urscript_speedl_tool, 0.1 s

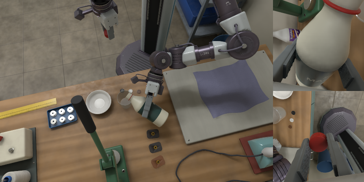R -111 570 465, 0 100 0, -55 0 84, 32. L 32 746 200, -25 54 -81, 8 84 54, 70. Camera 841, -1 93 37, 100 1 0

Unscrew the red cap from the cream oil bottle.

speedl(in_tool([0.000, 0.000, 0.000, 0.00, 0.00, 0.00]), a=5) # right
rq_move(209) # right
speedl(in_tool([0.000, 0.000, 0.000, -0.02, 0.01, 0.00]), a=5) # left
rq_move(115) # left
